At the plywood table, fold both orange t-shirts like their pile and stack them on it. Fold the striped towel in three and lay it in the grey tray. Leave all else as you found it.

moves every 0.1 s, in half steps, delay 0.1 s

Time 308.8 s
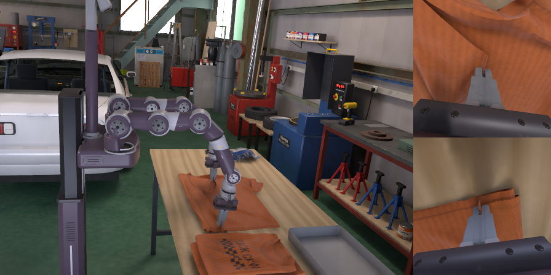C515 R527701628484599496404484477003e498586630 L522700755500600500597500524003e474594742

hold
hold
hold
hold
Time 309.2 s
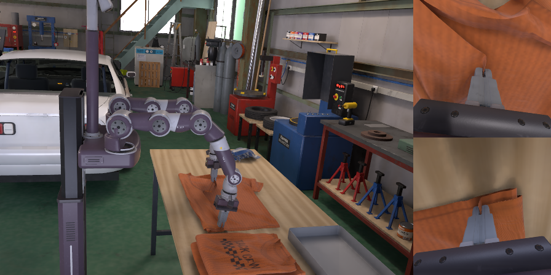C515 R528702628483598496404483477003e498587630 L523701755500600500597500524003e474595742

hold
R500500500500500500510 L500500500500500500510
R502500501500500500515 L502502501500500500514
hold
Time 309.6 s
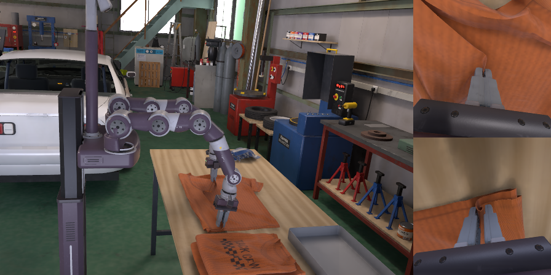C515 R528702628483599496404483477018e498587630 L523701755500600500597500524015e474595742

R501498502500500500508 L500500500500500500509
R500500500 L500500500
R500500500
hold
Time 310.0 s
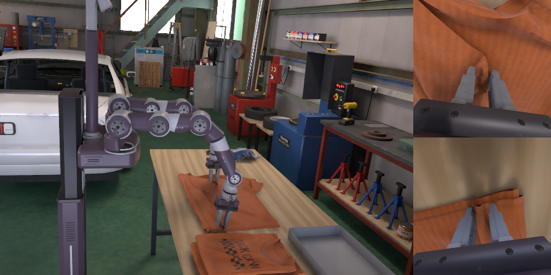C515 R528702628483599496404483477026e498588630 L524702755499600500597501524026e474597742

hold
L498498501
hold
B501500500
B508500501
B520500502
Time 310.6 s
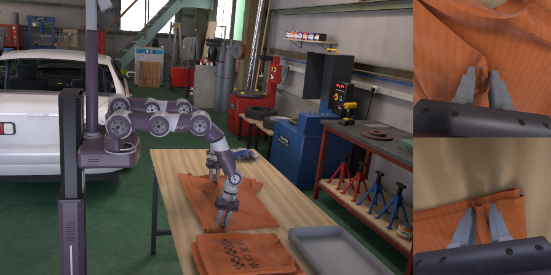C515 R529702628483599496404483477026e498588630 L524702756500600500597500524026e474597742

B529500502
B528500502
B517500501
hold
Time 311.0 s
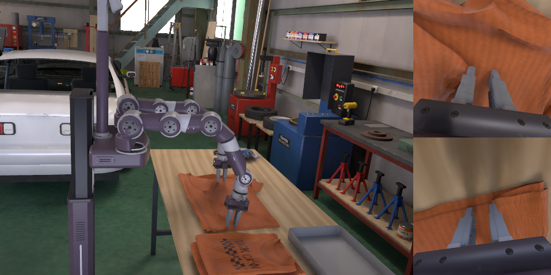C515 R541703632483598496404482477026e509589633 L536703759499600500597501524026e484597745

hold
hold
hold
hold
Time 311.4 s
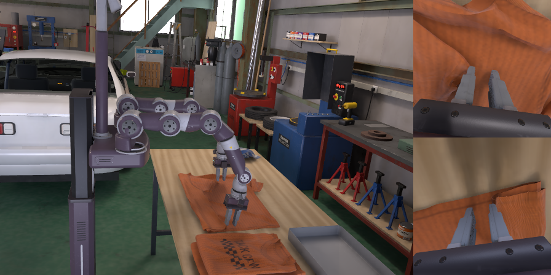C515 R539701631484599496404483477026e510587633 L533701759500600500597500524026e485596745

hold
hold
hold
hold
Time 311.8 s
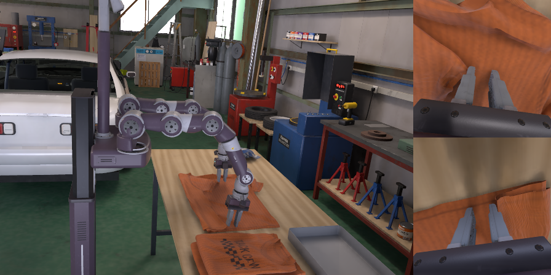C515 R540702632483598496404483477026e510588634 L535702759499600500597501524026e485597745

R498496501499500498505 L498496499500500500505
R505486503502500493500 L498486501
R511472503504500486508 L498472501500500500512
R513458502505500482500 L496456501
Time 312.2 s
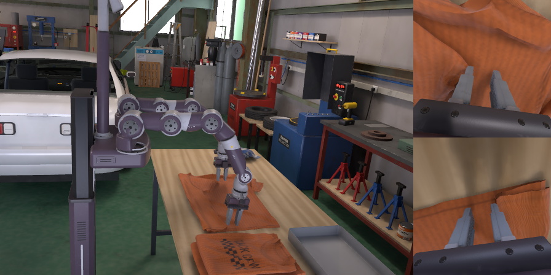C515 R541700632487599497404487477039e510586634 L535700759500600500597500524039e485596745

R513448502505502480500 L496448499
R507444502504510484500 L493446498500492500500
R502446501502520491503 L493448496500486500504
R499448502501524498500 L488448493500482500500
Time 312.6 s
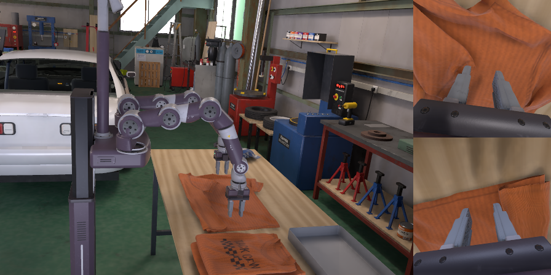C515 R544690632500600500402500482042e507574633 L534689759500600500596500528043e485585745

R497448503500526500500 L481448491500480500500
R496450501501526502500 L473450487500480500500
R494448502501526502500 L468450484498480501500
R492448502500526500500 L465450481498480501500
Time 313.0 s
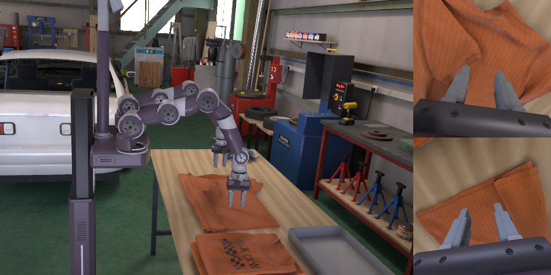C515 R544679633500600500400500501042e504564633 L530679756501600500591499542043e482572744

R492450502500524500503 L463452480501480502503
R494460502500520500500 L465460481501484502500
R494472500500514500500 L475472486500490500500
R496486501500508500500 L486486494498494501500
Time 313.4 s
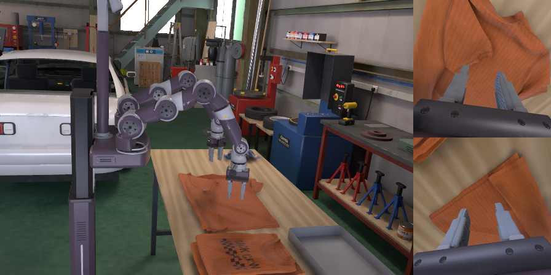C515 R542669633501600500402501518045e500556633 L523669752501600500584499554046e478560741

R498496501
hold
R498498501
L498498499
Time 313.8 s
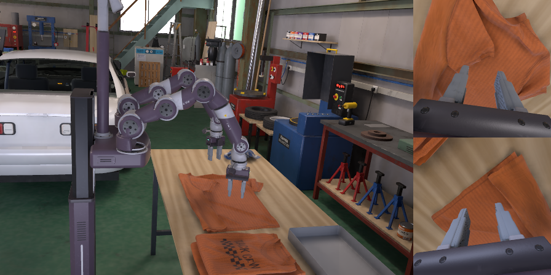C515 R543668633500600500402500521045e500555633 L522668752500600500583500555046e477558741

hold
hold
hold
B501500500
B506499500
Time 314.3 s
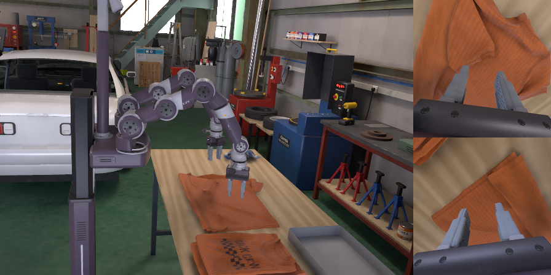C515 R542668633500600500402500520045e500555633 L522668752500600500584500555046e477558741

B515496500
B526493500
B536491500
B544490499
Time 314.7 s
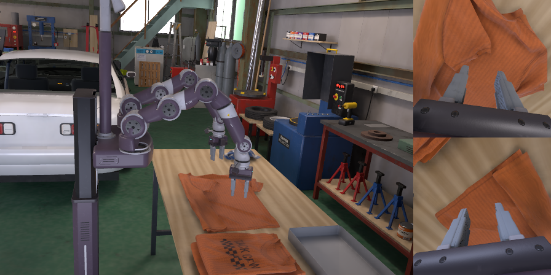C515 R546668633501600500402501520045e506555633 L526668752501600500584500555046e483558741

B549488499
B554487499
B555487500
B554487500
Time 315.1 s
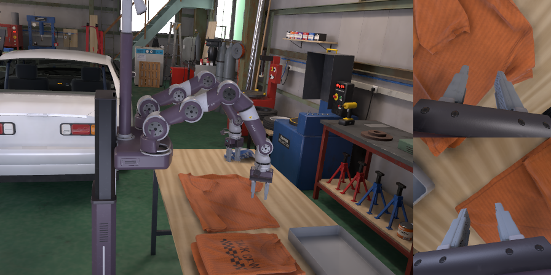C515 R568668633500600500402500521045e528555633 L547668752500600500584500555046e505558741

B551488499
B547489499
B540491500
B531493500
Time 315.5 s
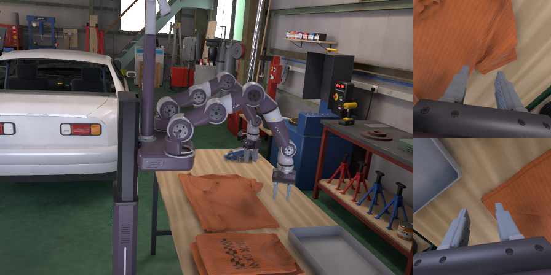C515 R592668633500600500402500521045e551555633 L572668751500600500584500555046e529558741

R494494500500500500500 B521495500
B510497500
hold
hold
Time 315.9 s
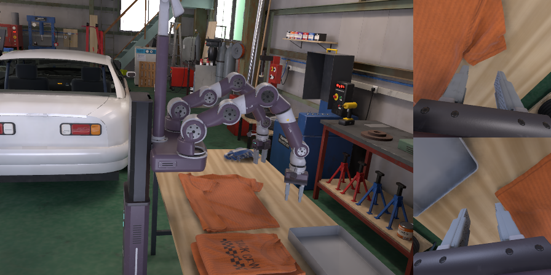C515 R605668633500600500402500521045e561555633 L585669751500600500584500555046e539557741

hold
hold
R502502501
hold
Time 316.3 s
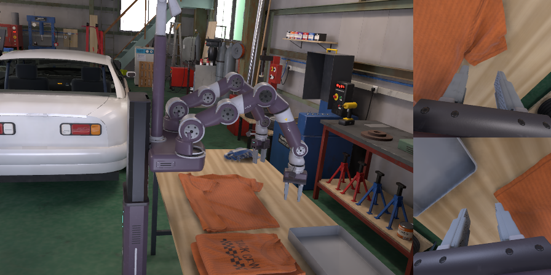C515 R603668633500600500402500521045e561555633 L583668751500600500584500555046e539558741

hold
hold
R490514507500492500500 L502514508500506500500
R485534515501484502500 L509532516500512500500
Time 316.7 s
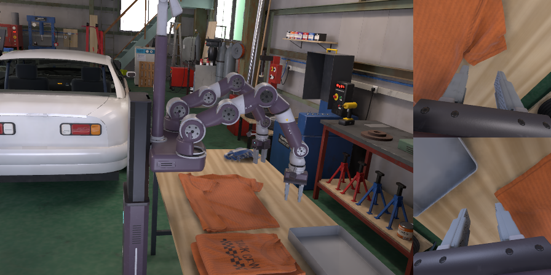C515 R604668633500600500402500521045e561555633 L584668751500600500584500555046e539558741

R481552522499478502500 L515548523499516502500
R478560525499474502500 L518558526499520502500
R474562524501472502500 L519560528501522502500
R472562525501472502500 L517560530500522500500
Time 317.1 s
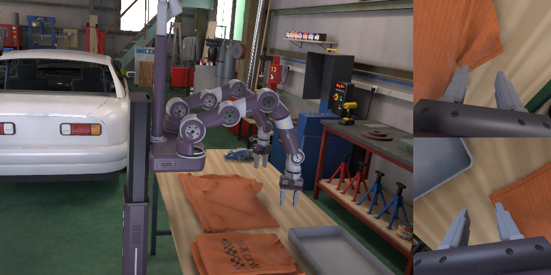C515 R600679637498600499400498505045e564562636 L587678756498600499590502544046e543569744

R472564525501472502500 L517560529500522500500
R474562524501474502500 L518558526500522500500
R478548519500478500500 L515548523500518500500
R484534515500484500500 L511534518500512500500
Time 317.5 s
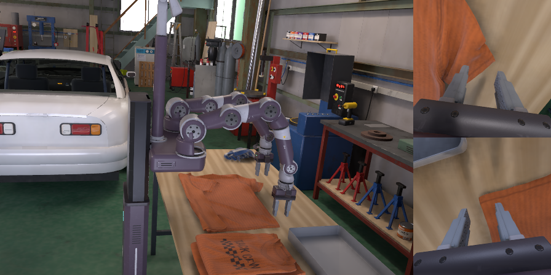C515 R595693642496600499401496484045e568572640 L591692762496600499596504529046e546585747

R490516507500492500500 L505516509
hold
R498498499
hold
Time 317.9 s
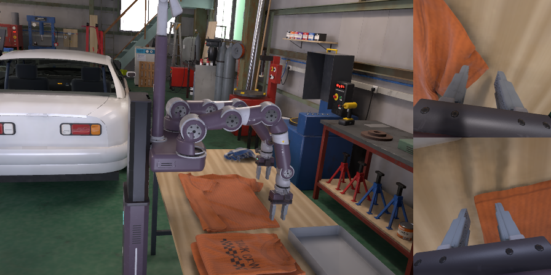C515 R593698644496600499403496477045e568576642 L593697764496600499597505524046e546592749

hold
hold
R499510498 L497512497500502500500
R497522497 L498526494
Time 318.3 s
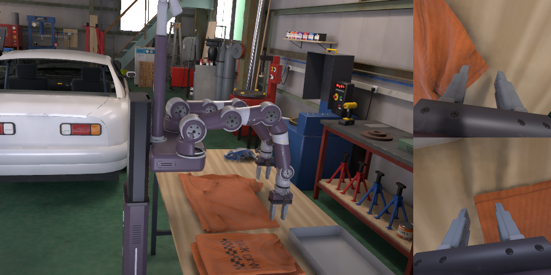C515 R593698644496600499403496477045e568576642 L593697764496600499597504523046e546592749

R497528497 L498532494
R499524496 L498528494
R498514499 L499516496
R498502501500500500500 L498504499
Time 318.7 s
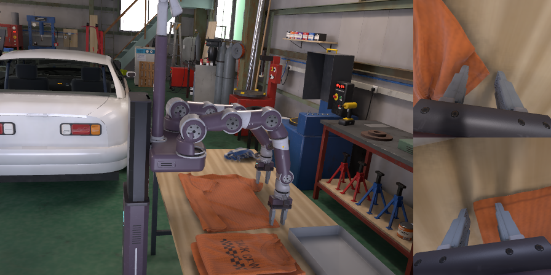C515 R593704644496600499403496477045e570581641 L593703763495600499597505523046e546599748

R498498501
hold
hold
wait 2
L498496499
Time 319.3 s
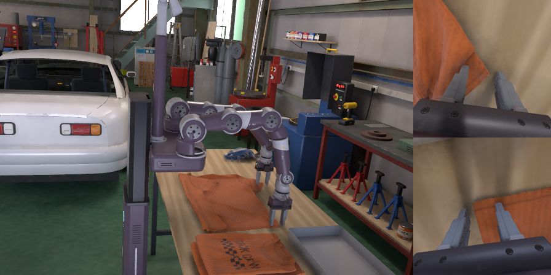C515 R593704644496600499403495477045e570582642 L593704763496600499597504523046e546599748

hold
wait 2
R498500499
R498502499 L498502499
R498502499 L498504499
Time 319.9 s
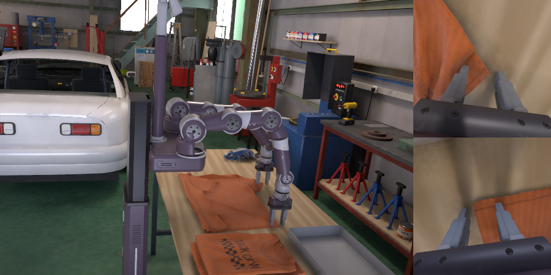C515 R593704644496600499403495477045e570582642 L593704763496600499597504523046e546599748

R498504501 L498504499
R498504501 L496504499
R498504501 L496504499
R498504499 L498504501
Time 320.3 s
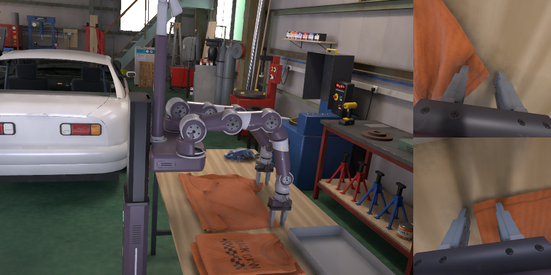C515 R593706644496600499403495477045e570583642 L593705763496600499597504523046e546601748

R498504499 L498504501
R498504499500500500497 L498504499500500500497
R496504499500500500497 L496506499
R496504499500500500497 L493506498500500500494
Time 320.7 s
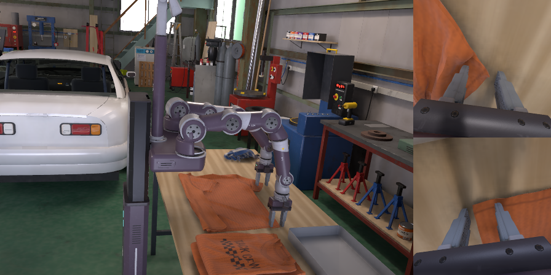C515 R592706644495600499403495477042e570583642 L593706763496600499597504523045e546602748

R494504500 L493504498
R496504499500500500497 L493504498501500502497
R494504500
R494504500500500500497 L493506498500500500497
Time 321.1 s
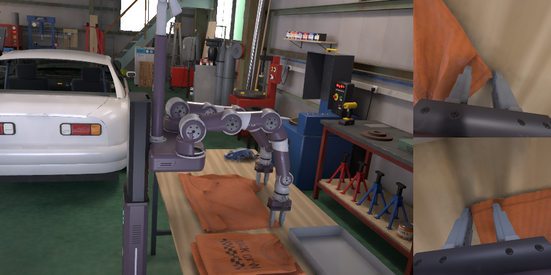C515 R592706643495600498403494477036e570583642 L592706763495600499597505523035e546602748

R493502498501500502500 L491504498498500501500
R493502498501500502496 L491504498499500502497
R493504498
R494504500500500500497 L491504498501500502496
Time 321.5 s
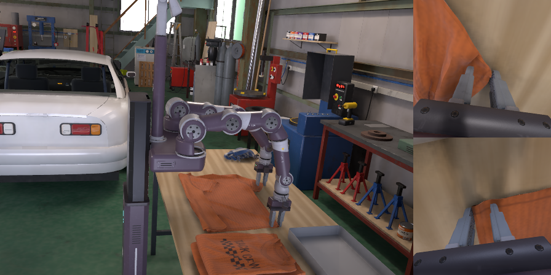C515 R591706643494600498403493477029e570583641 L592706763494600499597506523030e546601748

R491502498501500502500 L491504496499500502500
R493504498499500502497 L491504496499500502497
R493504498499500502500 L491504496499500504500
R494504500499500504496 L491504498499500504497
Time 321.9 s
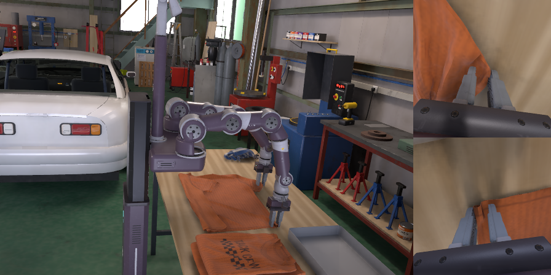C515 R590706643493600498403492477023e570583641 L591706762493600498597507523023e546601748

R491502498 L491504496499500504500
R491504498499500504496 L489504497497500505495
R491504498500500506500 L489504497498500507500
R491504498500500506496 L489504497498500507496
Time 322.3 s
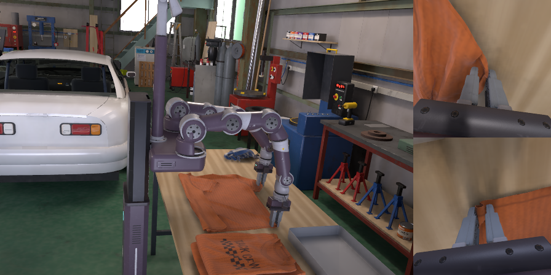C515 R590706643490599497403490477017e570583642 L590706762490600498597510523016e546602748

R489504499497500505500 L487506498
R489502497499500504496 L487504498499500504497
R487504498
R491502498500500500496 L487504498499500502495
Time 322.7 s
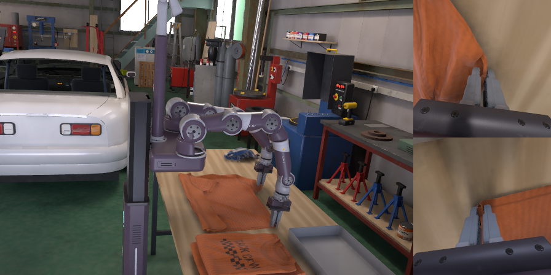C515 R589706643487599497404486477010e570584642 L590706762488599498597512523011e546604748

R489502499 L486504496
R494504500500500500497 L491502498499500502497
L493502498
R496504499 L493504498
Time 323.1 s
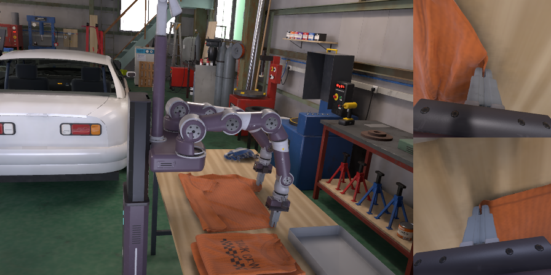C515 R588706643487599497404487477003e570583642 L588706762487599497597514522003e546603748

hold
hold
hold
R496500499499500498500 L498500501502500493500
R498498499501500496500 L502494501503498489500
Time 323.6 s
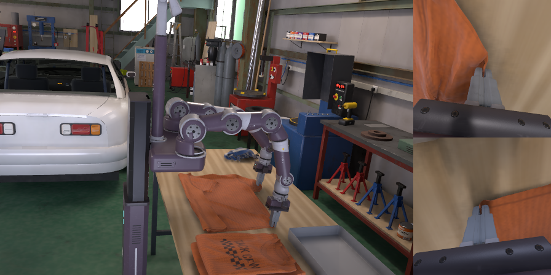C515 R588706643487599497404487477003e570583641 L588706762487599497596514522003e546603748

R500494500502500493500 L507488504505498482500
R504490499504500491500 L512484507507500479500
R504492499502500491500 L515484508504500484500
R504494501502500491500 L517490510501500489500
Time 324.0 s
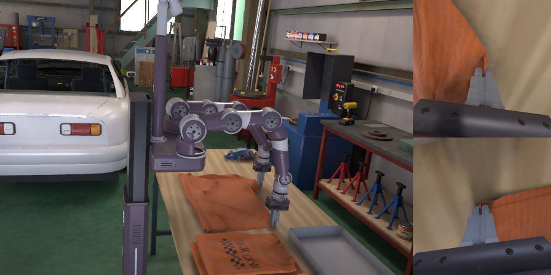C515 R588705642492600498403492477003e570581641 L590704763499600500597501523003e546595748

R506496500502500493500 L522494510502500493500
R508496500502500493500 L524494512502500493500
R508496500 L522496510502500493500
R504498499501500496500 L517496508
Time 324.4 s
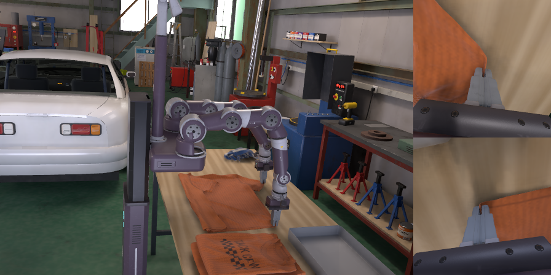C515 R590704642497600499403497477003e569580641 L594703765504600501597496523003e546595749

R502498499 L507496504501500496500
hold
hold
hold
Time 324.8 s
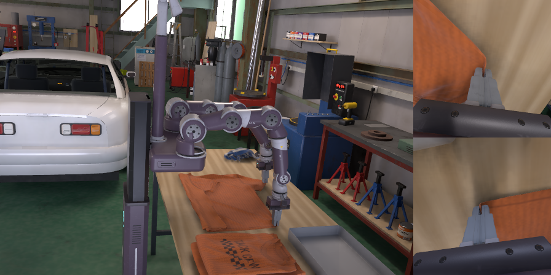C515 R591704642499600500403499477003e569580640 L598702766507600502597492523003e546596749

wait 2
R496494499 L487486498501500502500
R493490498 L476472495499500504500
R489484497 L465458494
R484482496499498498500 L458452491499500504500
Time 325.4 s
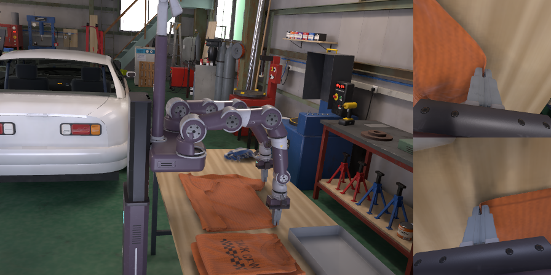C515 R591703642499600500403499477003e569579640 L596701766507600502597493523003e546592749

R486482496 L454450491498500507500
R486484496 L454450491
R486484496 L454450491499500504500
R484484496 L454450491
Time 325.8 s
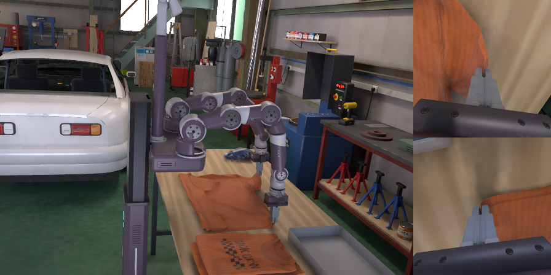C515 R588699642500600500403500476003e568574640 L587689764504600501597496523003e543577749

R484486496 L451452489499500504500
R486486496 L451452489
R484486496 L451452489499498504500
R484486496 L451454489
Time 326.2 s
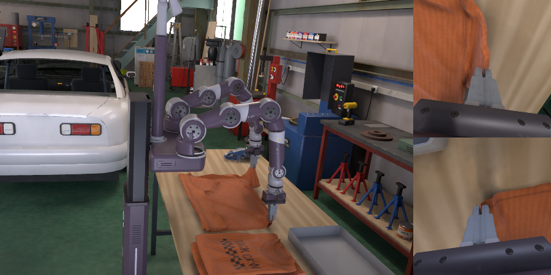C515 R585696641500600500403500476003e567571639 L577679762502600501597498523003e539563748

R482488497 L449456488499500502500
R484488496 L449456488499500502500
R482488495 L449456488
R482488495 L449458488
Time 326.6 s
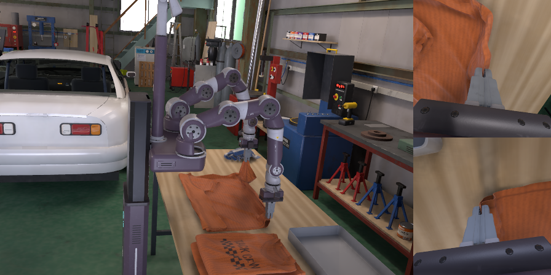C515 R582694640500600500403500476003e566568639 L566669759500600500597499524003e533551747

R482488495 L447458488
R482490495 L449460490
R484492496 L458468491
R489494499 L469478492
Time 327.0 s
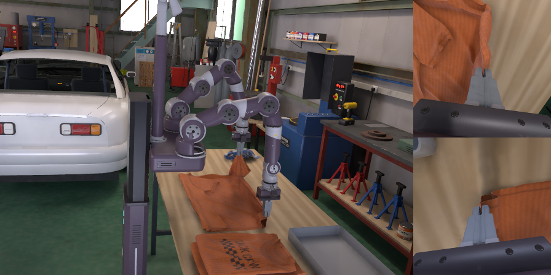C515 R578692639500600500403500476003e565565638 L556660757500600500597500524003e525541745

L484488496
R498498499 L496496499
hold
L498498499
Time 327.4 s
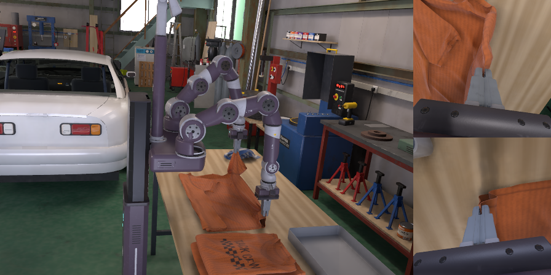C515 R577691639500600500403500476003e565565638 L552658756500600500597500524003e522538744

hold
R500498500 L500498500 B499500500
R502498501 L502498501 B498500500
R507498502 L507498502 B496500500
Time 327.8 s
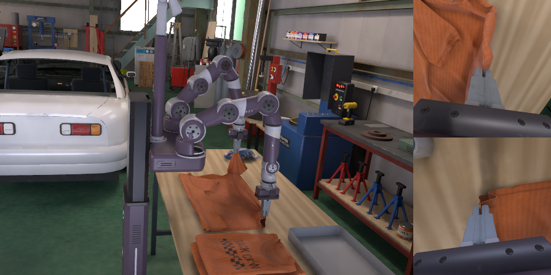C515 R577691639500600500403500476003e564564638 L552658756500600500597500524003e522538744

R509498504 L511498501 B494500500
R511498503 L513498502 B492500500
R515498502 L516498504 B490500500
R520498503 L520498505 B489500501
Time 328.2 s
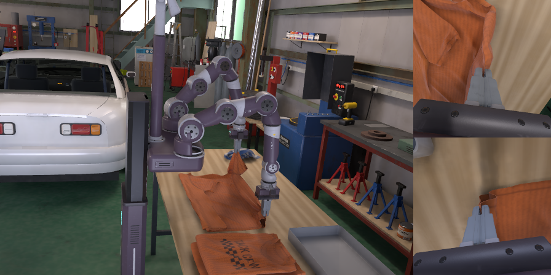C515 R577691639500600499403500476003e562565638 L552658756499600500597501524003e520539744

R522498504 L522498504 B488500501
R525498507 L524498505 B486501500
R527498507 L526500505 B485501500
R526498505502502499500 L526498505 B485500500
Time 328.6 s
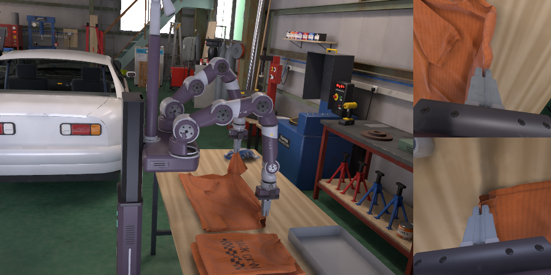C515 R577691639500600500403500476003e558566638 L552658756499600500597501524003e517541743

R528498504 L527498507 B485500501
R529498506 L531498506500502500500 B484500501
R529498506 L531498506 B484500500
R529498506499500498500 L529498506 B484500500
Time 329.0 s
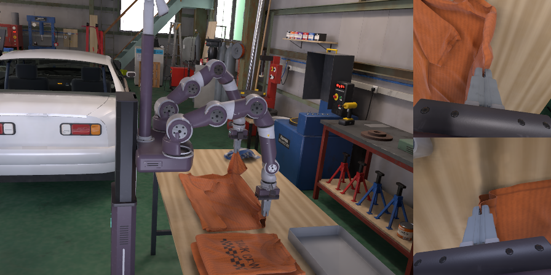C515 R577691639500600500403500477003e552568636 L552658756499600500597501523003e513544742

R526498505 L528498504 B485501500
R526498505 L528498504 B485501500
R527498507 L526498505 B486500501
R523498506 L523498506 B487500501
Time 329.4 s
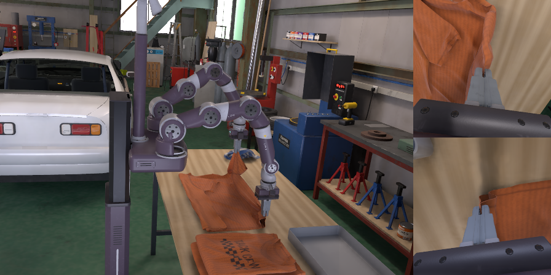C515 R577691639500600500403500477003e546570636 L552658756499600500597501523003e509547741

R520498505 L520498505 B488500500
R518498503 L520498503 B489500500
R516498504 L515498502 B491500500
R513498502 L511498503 B493500500
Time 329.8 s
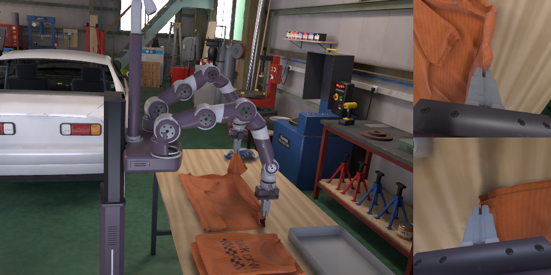C515 R577691639500600500403500477003e542573635 L552658756499600500597501523003e506550740

R509498502 L509498504 B495500500
R504498501 L507498502 B496500500
hold
R498498501
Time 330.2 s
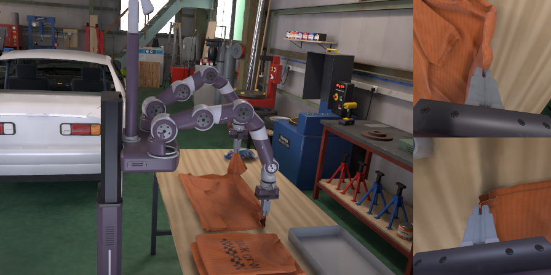C515 R577691639501600500403500477003e540574635 L552658756499600500597501523003e504551739

hold
hold
hold
R498498499
